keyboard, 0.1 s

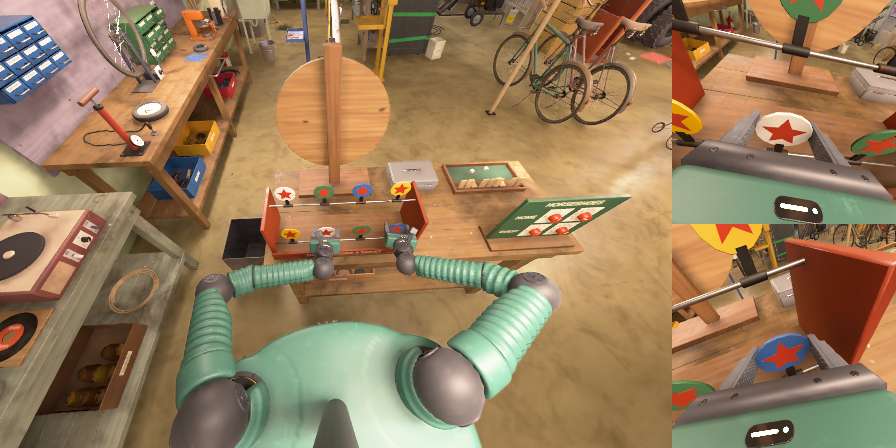R 258 815 518, 10 49 86, 99 3 -13, 79. L -43 815 502, 1 50 87, 100 2 -2, 80. Base. Head -7 57. Camera 1830, 0 84 55, 100 0 0

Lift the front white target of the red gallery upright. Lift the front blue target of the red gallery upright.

R> r1 w1 e1 j2 x4 L> x4
